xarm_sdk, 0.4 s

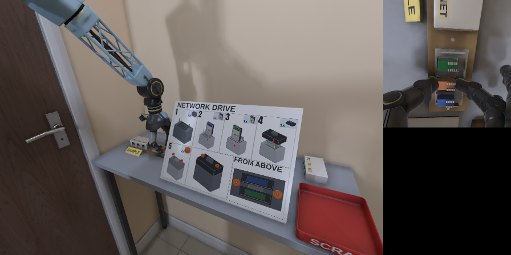R 846 19 39, 7 -1 -100, 98 -17 7, 24, tips 0 -25 175, 30 98 176, 0 22 176, -30 95 176. Camera 231 -400 412, 85 37 -37, 37 -93 -8
arm.set_servo_cartesian([845.5, 19.4, 39.3, 176.0, 0.0, 79.9])
arm.set_gripper_position(134)
arm.move_thumb(0.0, -25.4, 174.9)
arm.move_index(30.3, 97.5, 175.6)
arm.move_middle(0.0, 21.9, 176.5)
arm.move_ring(-30.3, 94.5, 176.2)

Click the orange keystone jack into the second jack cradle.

arm.set_servo_cartesian([845.5, 19.5, 39.7, 176.0, 0.1, 79.9])
arm.set_gripper_position(96)
arm.move_thumb(0.0, -26.5, 175.1)
arm.move_index(30.3, 97.1, 175.8)
arm.move_middle(0.0, 22.3, 178.1)
arm.move_ring(-30.3, 94.4, 176.2)
